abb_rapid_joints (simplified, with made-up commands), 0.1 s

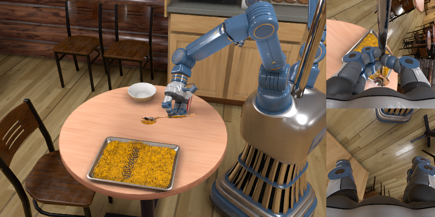R joints -19 12 -8 117 -21 57 -67, 390 -160 946, 0 0 -100, 0 100 0, 115, tips 0 -72 116, 15 70 117, -15 70 117. L joints 112 10 68 116 -87 69 -85, 164 637 959, -41 66 -63, 14 73 67, 0, tips 0 12 108, 16 -8 112, -15 -9 112. Torso joints 60. Camera -472 1285 1635, 59 -56 -58, -68 -73 0
T_ROB_R: MoveAbsJ [-18.9,12.1,-8.4,116.5,-21.4,57.2,-66.8], v10, fine, tool0;
T_ROB_R: g_MoveTo 114.6;
T_ROB_R: Set_thumb [0.0,-71.6,115.7];
T_ROB_R: Set_index [15.2,70.5,117.4];
T_ROB_R: Set_middle [-15.2,70.5,117.4];
T_ROB_L: MoveAbsJ [112.0,10.2,68.0,115.8,-87.4,68.8,-84.7], v10, fine, tool0;
T_ROB_L: g_MoveTo 0.0;
T_ROB_L: Set_thumb [0.0,11.6,108.2];
T_ROB_L: Set_index [15.7,-8.3,111.9];
T_ROB_L: Set_middle [-14.8,-9.5,112.4];
Set_torso [60.2];

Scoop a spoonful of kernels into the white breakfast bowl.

T_ROB_R: MoveAbsJ [-18.9,12.1,-8.4,116.5,-21.4,57.3,-66.8], v10, fine, tool0;
T_ROB_L: MoveAbsJ [111.5,16.5,62.6,107.2,-89.3,64.3,-88.5], v400, fine, tool0;
T_ROB_L: Set_thumb [0.0,9.6,106.2];
T_ROB_L: Set_index [15.2,-6.0,110.4];
T_ROB_L: Set_middle [-15.2,-6.6,110.3];
